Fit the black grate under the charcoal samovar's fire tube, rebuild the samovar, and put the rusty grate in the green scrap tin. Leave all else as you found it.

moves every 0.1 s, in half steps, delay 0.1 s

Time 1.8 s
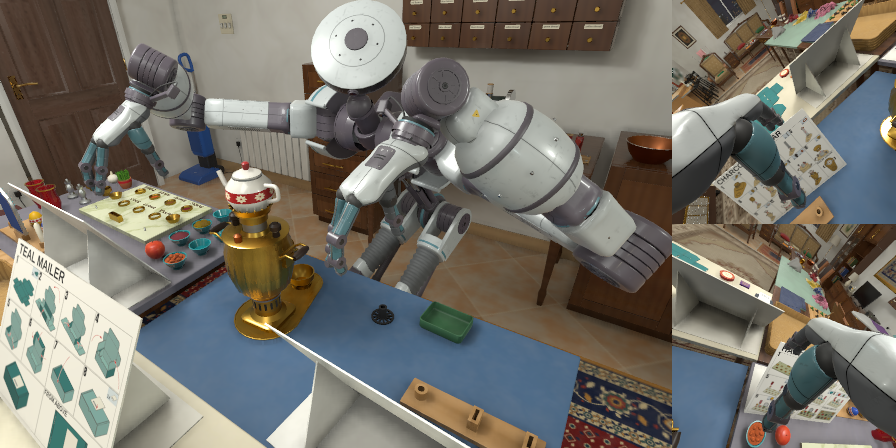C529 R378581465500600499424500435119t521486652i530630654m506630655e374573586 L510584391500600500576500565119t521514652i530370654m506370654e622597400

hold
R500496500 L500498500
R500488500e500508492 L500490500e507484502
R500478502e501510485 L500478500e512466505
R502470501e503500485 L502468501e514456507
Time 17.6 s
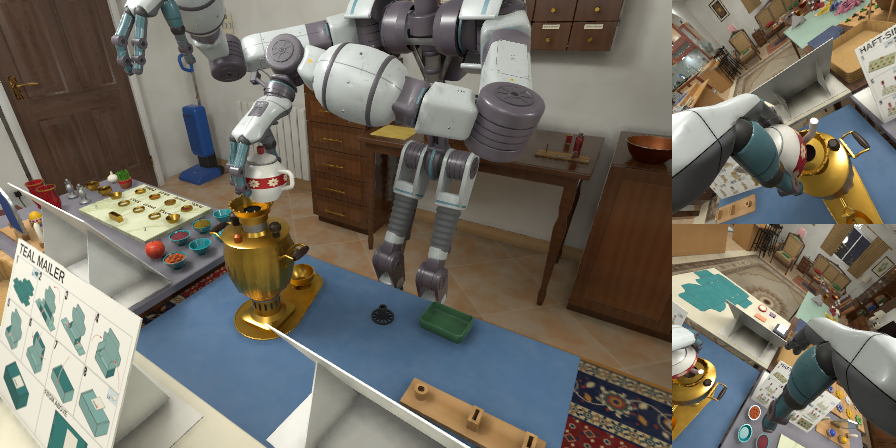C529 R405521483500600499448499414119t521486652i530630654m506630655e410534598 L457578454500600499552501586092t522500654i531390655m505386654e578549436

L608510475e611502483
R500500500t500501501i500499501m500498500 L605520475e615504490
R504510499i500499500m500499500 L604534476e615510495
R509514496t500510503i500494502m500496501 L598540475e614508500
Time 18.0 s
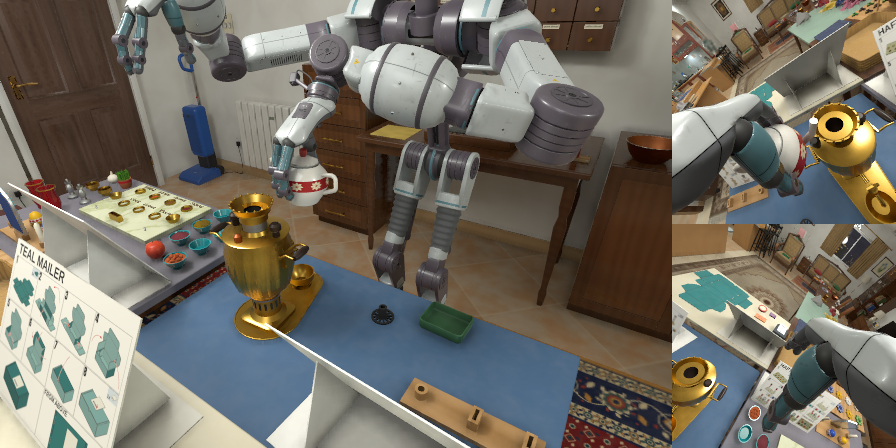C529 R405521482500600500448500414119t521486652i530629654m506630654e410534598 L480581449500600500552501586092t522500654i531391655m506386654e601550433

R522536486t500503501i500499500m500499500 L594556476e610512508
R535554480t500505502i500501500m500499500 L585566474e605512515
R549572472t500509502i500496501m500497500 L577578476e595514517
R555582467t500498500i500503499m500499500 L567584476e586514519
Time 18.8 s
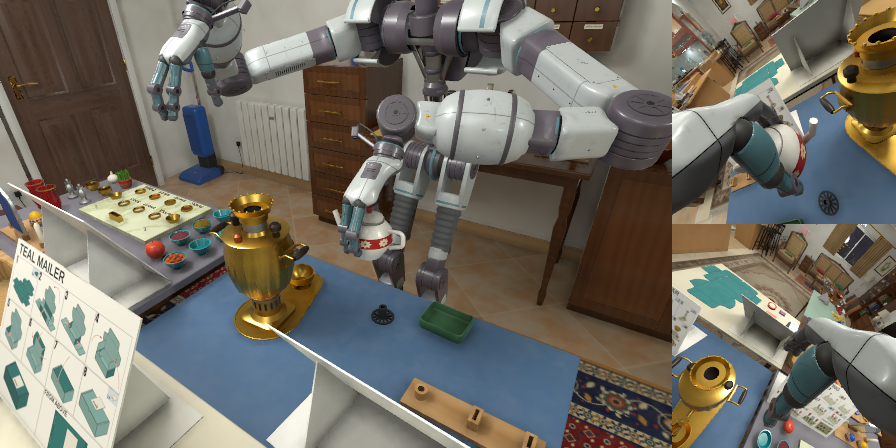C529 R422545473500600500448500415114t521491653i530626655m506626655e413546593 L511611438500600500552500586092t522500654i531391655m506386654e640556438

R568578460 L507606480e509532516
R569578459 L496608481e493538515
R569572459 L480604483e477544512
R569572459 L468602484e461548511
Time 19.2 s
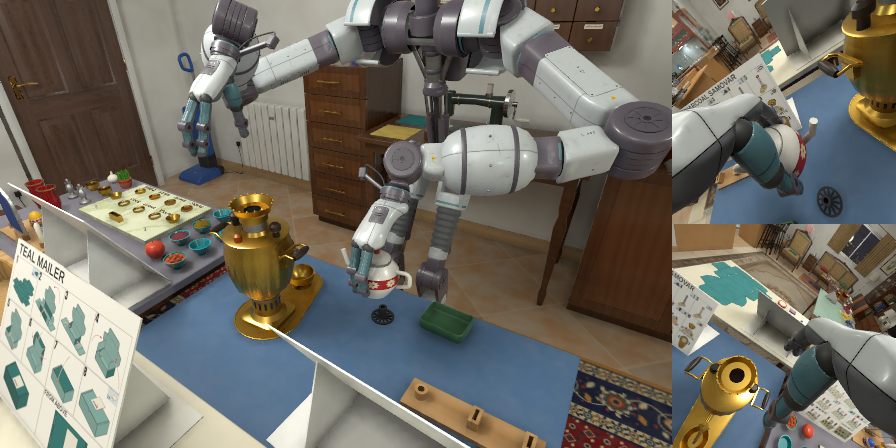C529 R436561464500600500449500414116t521490653i530626655m506626655e417555586 L514633434500600501552499586092t522500654i531391655m506386654e642563442

R563568464 L449596485e443552510
R550554471 L433580483e430550509
R531550482 L422562488e422544508
R514542492 L422548492e422536508
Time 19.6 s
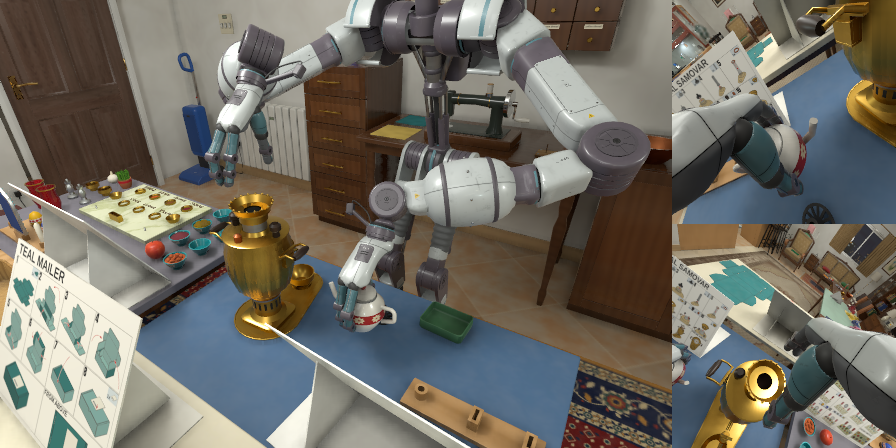C529 R449575456500600501449500414116t521490653i530626655m506626655e422562579 L504653431500600501552499586092t522500654i531391655m506386654e632573444

R504524499 L438532493e438526506
R501514502 L460526497e460520507
L482526499e478518507
L492524499e488512507
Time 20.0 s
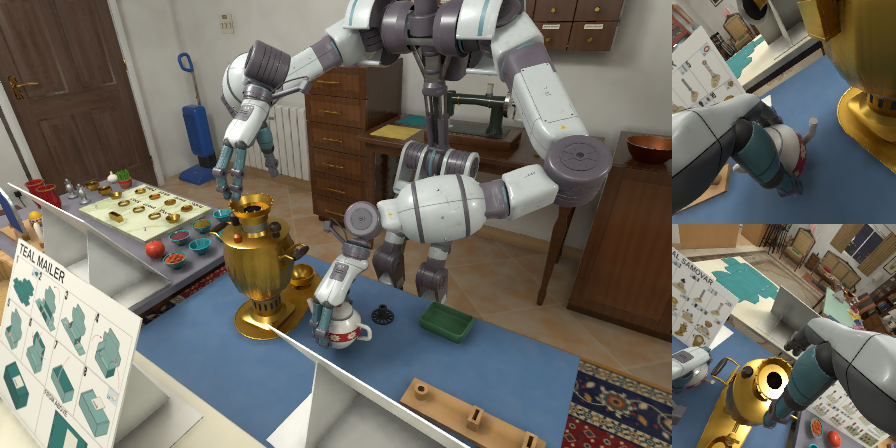C529 R451582455500600501449501414116t521490653i530626655m506626655e424566579 L492662429501600501552499586092t522500654i531391655m506386654e619579445

L498520501
L498510501
L498502501
hold
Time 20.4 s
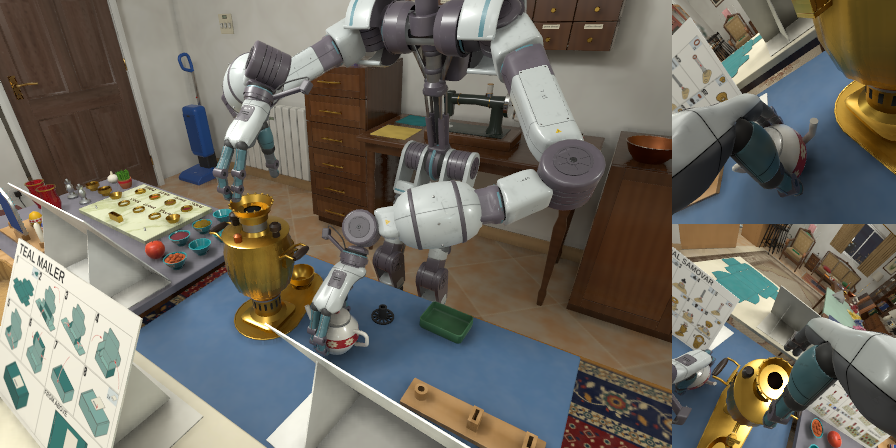C529 R451581455500600500449500414116t521490653i530626655m506626655e424566579 L491666429500600501552499586092t522500654i531391655m506386654e617581446

hold
R500500500 Li498517500m501511500
L500502500t500479501i498513500m501508500
R495502496 Lt500493501i499504500m500503500
R488506491 L500500500t500501500i501500500m500499500
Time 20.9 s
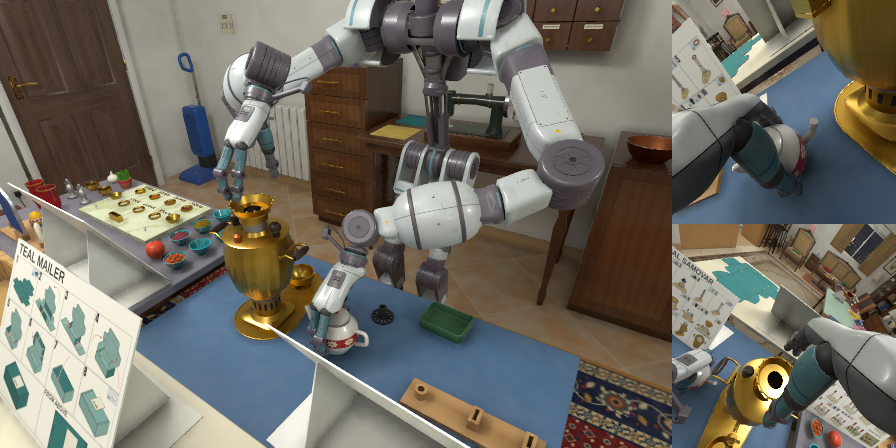C529 R451582455500600500449500414116t521490653i530626655m506626655e424566579 L491666429500600501552499586092t522501654i530390655m506386654e617581446

R488524491 Li501500500
R492540493 L500498500i500499500m500499500
R498548497 Lt500500501
R500542500t500503501i500499500m500499500 L500496500t500502500i500498500m500497500
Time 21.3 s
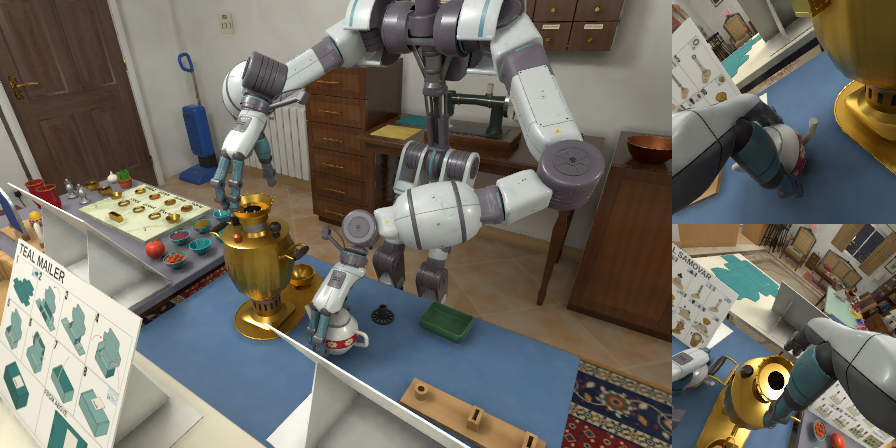C529 R449588454500600501449501414116t521490653i530626655m506626655e424568579 L491667429500600501552499586096t522503654i531388655m505384654e617581446

R501530502t500506501i500495500m500495500 L500494500t500506499i500492500m500491500
R500516500t500506500i500492500m500492500 Lt500512497i499483499m501487500
R500506500i500496500m500496500 Lt500513496i499485498m501485499
Rt500502500i500496500m500496500 Lt500512495i499488497m500490498
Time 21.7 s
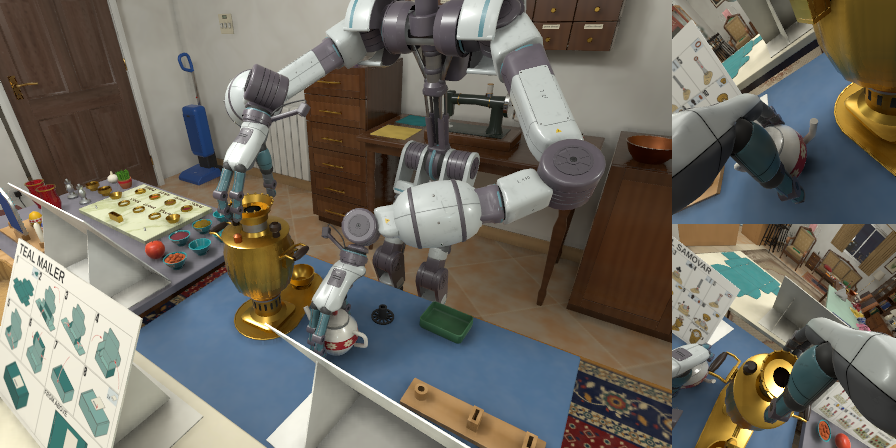C529 R449593454500600500449500414103t522496654i530619655m506620655e426571581 L490666429500600500552500586118t521512652i530373654m506373654e617581446

Rt500499500i500501500m500500499 Lt500511494i500490495m500492496
Rt500504501i500497500m500498500 Lt500506496i500489495
Rt500510501i500494501m500497500
Rt500517501i500490501m500495500 Lt502499501
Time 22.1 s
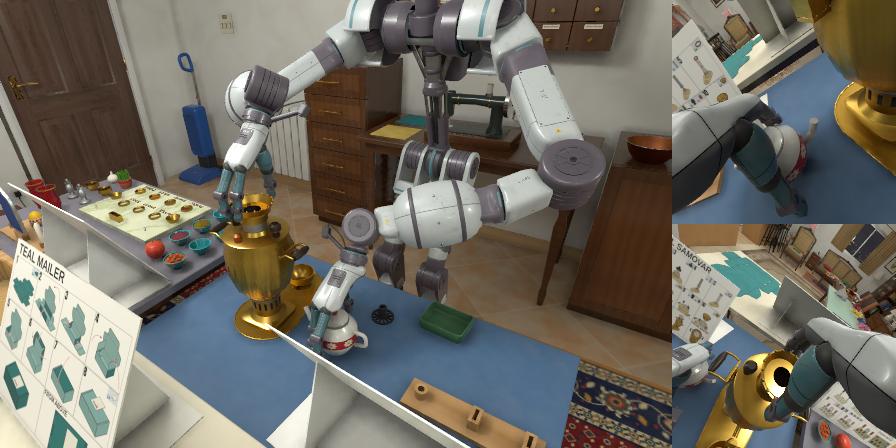C529 R449593454500600500449500414099t521499654i530617655m506618654e426571581 L491666429500600500552500586119t522523646i530365652m506363651e617581446

Rt500515501i500490501m500495500 Lt502498501
Rt501515500i500489500m500495500 Lt499498501
Ri500488500m500495500
Rm500495500
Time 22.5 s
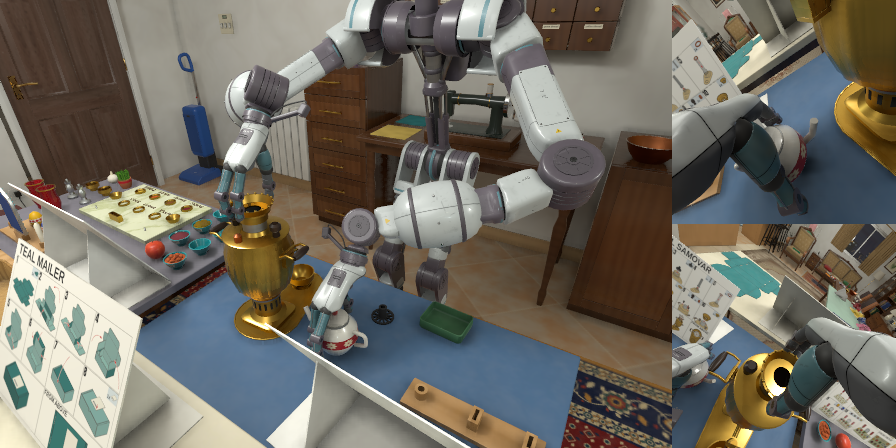C529 R449593454500600500449500414090t521504654i530614655m506615654e426571581 L491666429500600500552500586119t522521647i530365652m506362650e617581446

Rt501515500
Ri499489501
R500498500e496492501 L500498500
R500490500 L500490500
R498480501 L500478500
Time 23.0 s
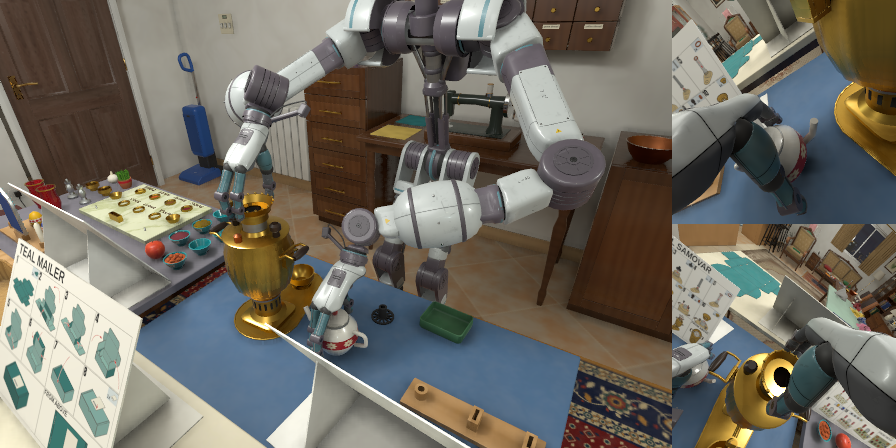C529 R449593454500600500449500414089t522504654i530614655m506614654e425571581 L491666429500600500552500586119t521521648i530365652m506362650e617581446

R500462507 L500454500
R500448520 L500434500e508472484
R497450550 L500428500502498503500e511468482
R492466580 L501438502506496505500t500499501i500506502m500502501
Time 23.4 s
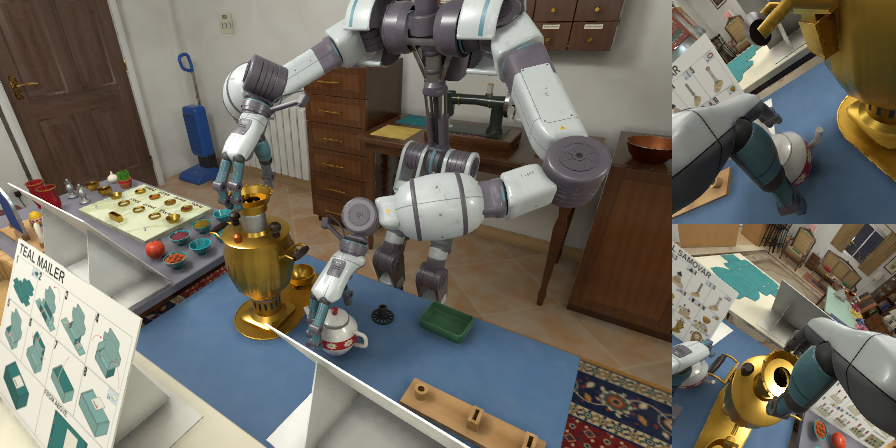C529 R449586455500600500449500414089t522504654i530614655m506614654e424567581 L490657429500600500552500586119t521521648i530365652m506362650e619578444

R486486602 L502454506514490512500t500496503i500510503m500505503
R483496609 L498462507518486521500t500493504i500511502m500508504
R484518606e483494612 L499472508523484525500t500490504i500507500m500510503
R485538601e489496617 L502474509523482525500t500489503i500506499m500511501
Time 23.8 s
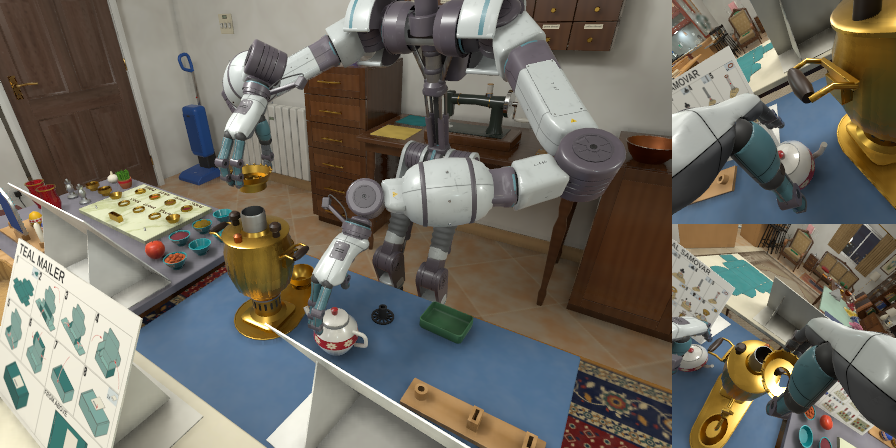C529 R447582474500600499449499414089t522504654i530614655m506614654e419566598 L490646430490599508546497589119t521518650i529378656m506367653e623575443

R482558590e497500614 L498472511525482527500t500490502i500507499m500511500
R482574580e504506606 L499476516525482527500i500509499m500510500
R481588566e510510595 L497476517523482525500t500494500i500504500m500510500
R482592553e513510582 L496476518522482526500t500492500i500504500m500511500
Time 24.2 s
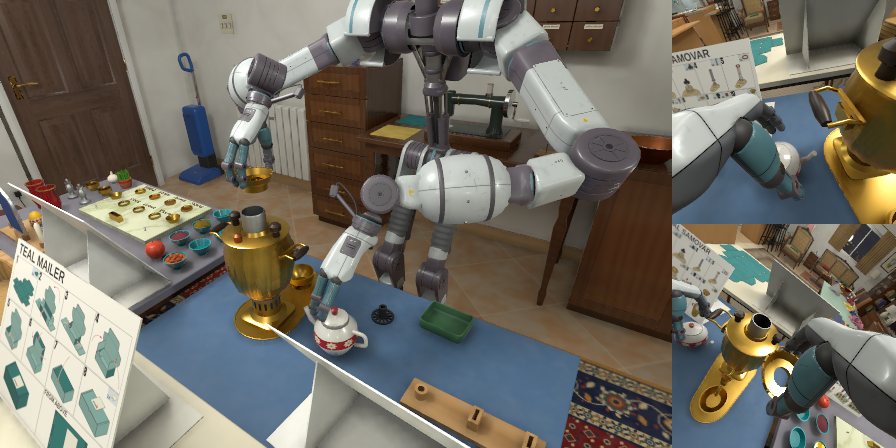C529 R443593493500600500449500414089t522504654i530614655m506614654e418566622 L489641433470593523536489593100t521505653i529388654m506381654e631575445

R484600542e515512568 L494478519523482528500t500490500i500503500m500505500
R485604533e517516557 L494484519525482527500t500491500m500505500
R483604525e519520543 L493482520525484527500t500497500i500504500m500502500
R481608519e519524533 L493484520525484527500t500501500i501501500m500501500
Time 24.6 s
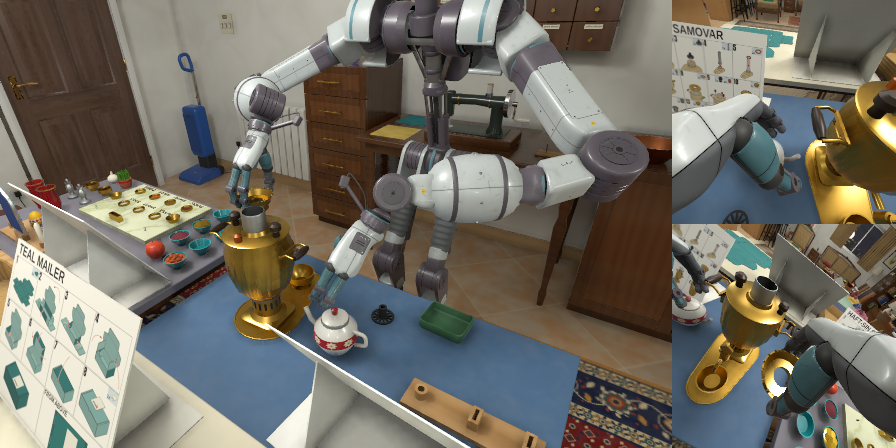C529 R439613503500600500449500414089t522504654i530614655m506614654e421569636 L487635438451581532526479594083t521495653i529392654m506390654e637578448

R482608513e519528523 L494488522523482525500t500499500m500501500
R483608507e521530515 L494490522523482525500t500496500i500502500m500502500
R483608500e521534505 L491492522523482528500t500489500i500507500m500504500
R482606496e520536497 L491494519523482528500t500499500i500499500m499500500
